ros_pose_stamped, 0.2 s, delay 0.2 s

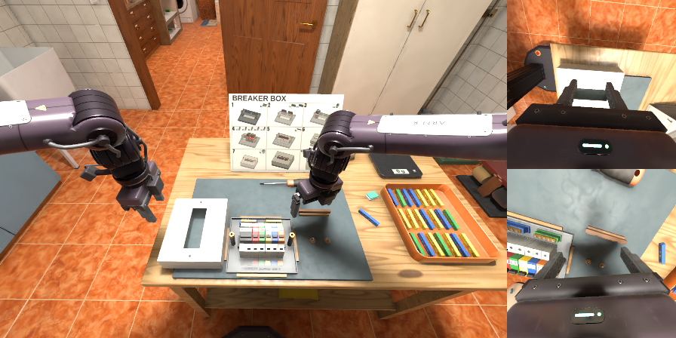R 481 -170 103, 0 1 -100, 37 -93 -1, 110. L 430 263 173, 0 0 -100, 100 -1 0, 54. Base. Camera 135 2 650, 67 1 -74, 1 -100 0
right_pose: {position: {x: 0.4808, y: -0.1697, z: 0.1028}, orientation: {x: -0.982, y: -0.189, z: 0.000, w: 0.003}}
right_gripper: {position: 0.1098}
left_pose: {position: {x: 0.4298, y: 0.2626, z: 0.1729}, orientation: {x: 0.710, y: 0.704, z: -0.001, w: 0.001}}
left_gripper: {position: 0.0540}
base: {forward: 0.0000, left: 0.0000, turn_left: 0.000}

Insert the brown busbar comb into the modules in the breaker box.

right_pose: {position: {x: 0.5066, y: -0.1992, z: 0.0802}, orientation: {x: -1.000, y: -0.004, z: -0.002, w: -0.001}}
left_pose: {position: {x: 0.4298, y: 0.2623, z: 0.1730}, orientation: {x: 0.710, y: 0.704, z: -0.001, w: 0.001}}
